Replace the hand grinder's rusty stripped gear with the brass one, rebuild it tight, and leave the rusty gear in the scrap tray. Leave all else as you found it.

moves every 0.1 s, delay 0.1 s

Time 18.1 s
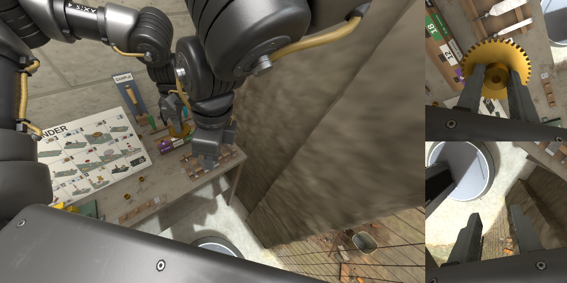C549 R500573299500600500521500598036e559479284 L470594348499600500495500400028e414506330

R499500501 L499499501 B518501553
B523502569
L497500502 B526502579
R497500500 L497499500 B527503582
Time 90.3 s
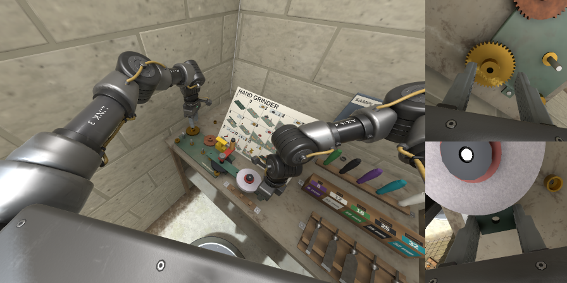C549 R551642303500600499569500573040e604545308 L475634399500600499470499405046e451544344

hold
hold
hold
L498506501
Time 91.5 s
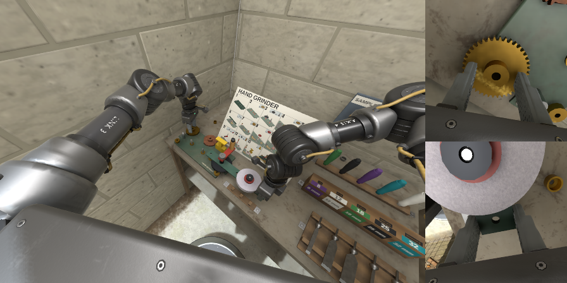C549 R551642303500600499569500573040e604545308 L472647401500600500469500405046e452555344

hold
hold
L500499499500500500460
L500499499500500500460
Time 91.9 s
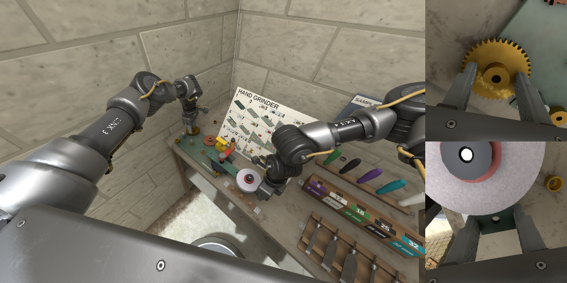C549 R551642303500600499569500573040e604545308 L472648401500600500469500405046e453556344

L499499500500500500460
L499500500500500500465
hold
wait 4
L500496499
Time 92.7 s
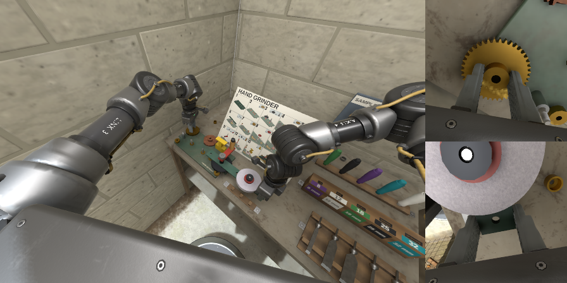C549 R551642303500600499569500573040e604545308 L472647401500600500469500405029e453556344

L500490499
L500480499
L501472497
L504471489
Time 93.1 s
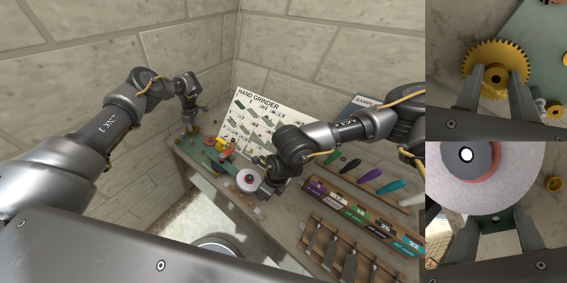C549 R551642303500600499568501573040e604545308 L472643401500600500469500405029e452553344

L509477479
L513486466500501500500
L518493456500502500500
L520497450
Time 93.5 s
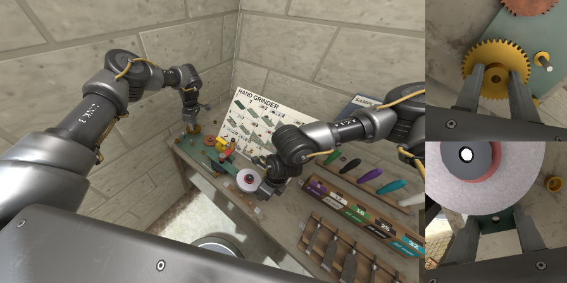C549 R551642303500600499569500573040e604545308 L475636391499600500468500405029e444543344

L521498450500502499500
L520500451
L519500453499502500500
L515501461
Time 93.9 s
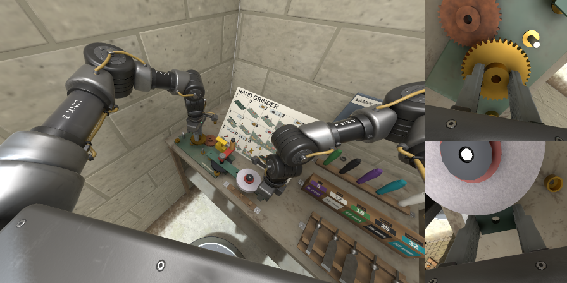C549 R551642303500600499569500573040e604545308 L484636372500600501466501406029e436539344

L513501471
L508502482
L505501490
L501500495
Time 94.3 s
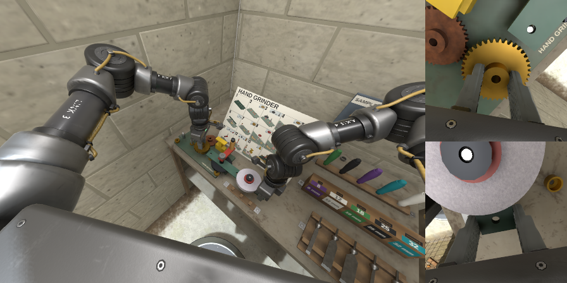C549 R551642303500600499569500573040e604545308 L488637362500600500465500406029e437540344

hold
hold
hold
L500499499
L501501499
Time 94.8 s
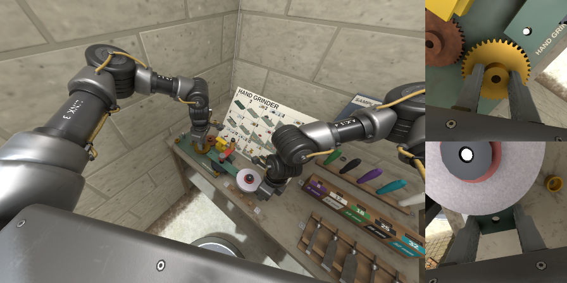C549 R551642303500600499569500573040e604545308 L488638361500600500465500406029e437540344

L501503499
L501504500
L500504500
L500504499
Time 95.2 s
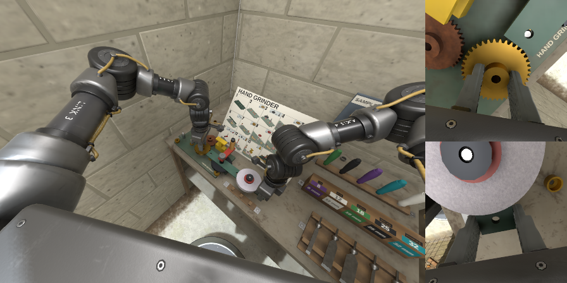C549 R551642303500600499569500573040e604545308 L489640361500600500465500406029e437541344

L500504499
L500504499
L500504499
L500504499
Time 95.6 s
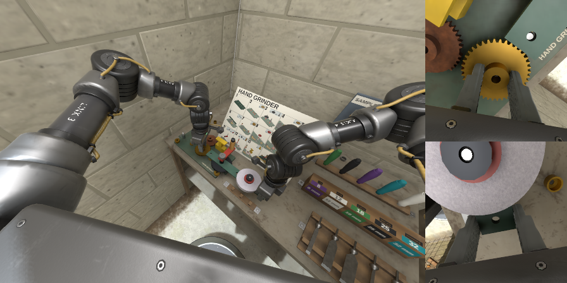C549 R551642303500600499569500573040e604545308 L489642361500600500465500406029e438543344

L500504499
L499504499
L499504499
L500505499
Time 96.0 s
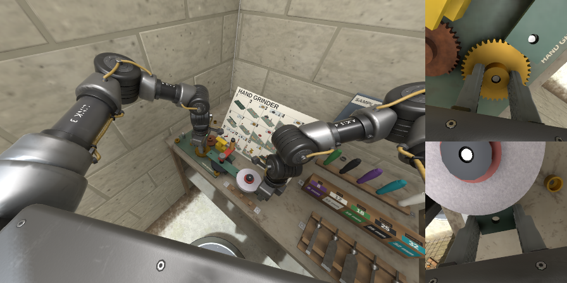C549 R551642303500600499569500573040e604545308 L489645361500600500465500406029e438545344

L500504500
L500504499
L500502499
hold
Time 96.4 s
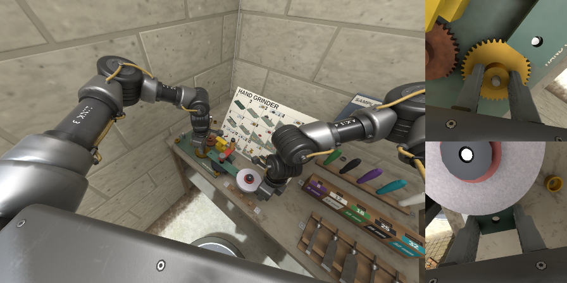C549 R551642303500600499569500573040e604545308 L489647361500600500465500406029e438546345

L500500499
hold
hold
L500498499
hold
L500498500
hold
L500500500500500500527
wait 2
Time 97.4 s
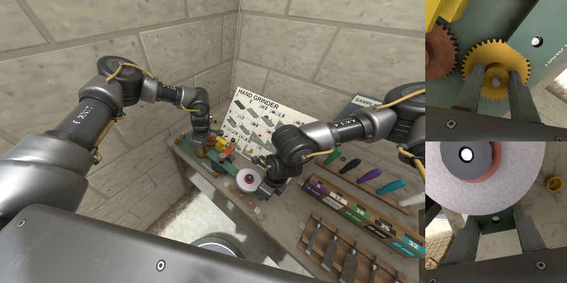C549 R551642303500600499569500573040e604545308 L489647361500600500465500406033e438546345

hold
hold
hold
L499499499
L500496499
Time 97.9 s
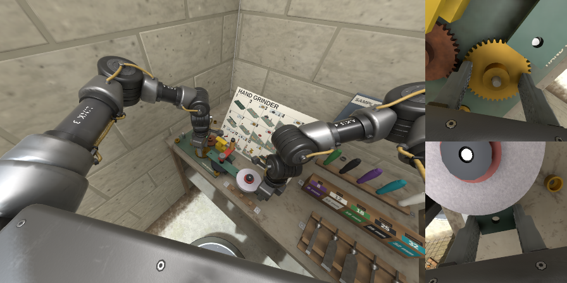C549 R551642303500600499569500573040e604545308 L489647361500600500465500406056e438547345

L500492499
L501484499500501500500
L501477498500502500500
L507476493500508500500
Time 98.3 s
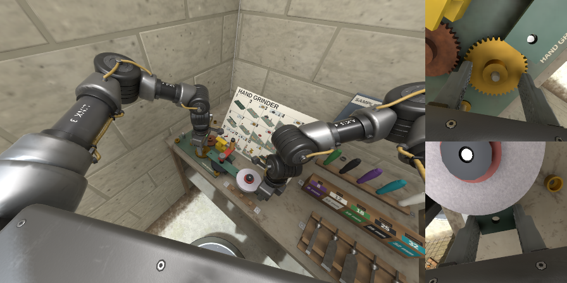C549 R551642303500600499569500573040e604545308 L489643361500600500464500407056e438545345

L514482486500514500500
L521490481500521500500
L523497479500524500500
L520504481500521499500
